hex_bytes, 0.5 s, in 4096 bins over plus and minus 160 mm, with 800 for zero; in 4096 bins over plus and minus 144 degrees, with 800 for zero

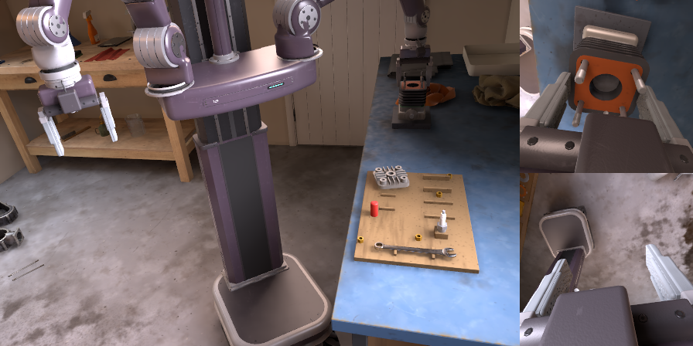R -394 340 764, 0 100 0, -93 0 -37, 94. L 463 561 1427, 0 100 -1, 96 0 -29, 84. Base. Camera 706, -7 51 86, 99 13 0

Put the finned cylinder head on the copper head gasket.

7FF7FA7FE8008008000007017EA5F48017FF7F2000800800800
